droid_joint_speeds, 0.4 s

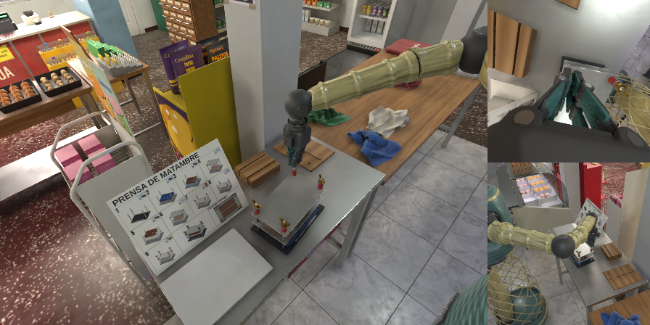R joints 99 52 69 106 92 75 -40, 722 -259 1055, -1 0 -100, -100 -6 1, 3. Torso joints 825. Base. Camera 275 301 1722, 59 -43 -69, -65 -76 -8

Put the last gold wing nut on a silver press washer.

[-0.01, 0.00, 0.00, 0.00, -0.01, -0.01, 0.01, 1.00, 0.000, 0.000, 0.000, 0.000]
